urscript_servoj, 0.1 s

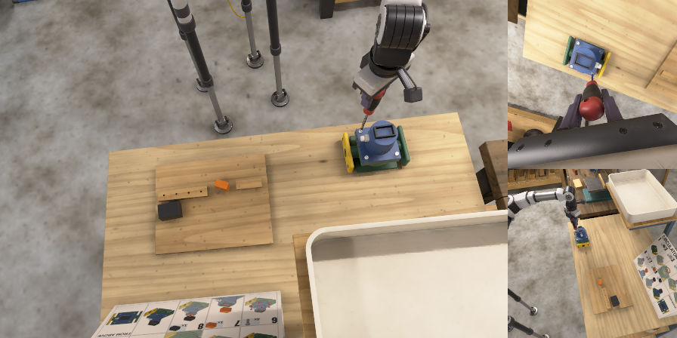R joints -57 103 83 91 77 96 -48, 771 102 242, 0 0 -100, 23 -97 0, 33. Torso joints 670. Base. Camera 1072 -254 995, -34 6 -94, 43 90 -9
servoj([-1.0033, 1.8029, 1.4534, 1.5820, 1.3413, 1.6827, -0.8384])
rq_move(178)
set_torso([0.670])
set_base([0.000, 0.000, 0.0000])

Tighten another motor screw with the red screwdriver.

servoj([-1.0179, 1.8156, 1.4603, 1.5791, 1.3290, 1.6771, -0.9804])
rq_move(200)
